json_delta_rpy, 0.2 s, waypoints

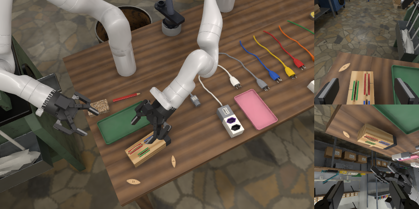R 318 -626 1064, 73 43 -53, -50 86 0, 73. L 434 -496 1002, -3 -82 -56, -100 3 1, 85. Camera 778 -645 1819, -42 27 -87, 62 78 -5

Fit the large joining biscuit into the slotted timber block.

{"right": {"rotation": {"roll": 0.0, "pitch": 0.1, "yaw": 0.0}}, "left": {"position": {"x": -1.3, "y": 5.6, "z": 9.2}, "rotation": {"roll": 0.2, "pitch": 0.3, "yaw": -0.2}}}
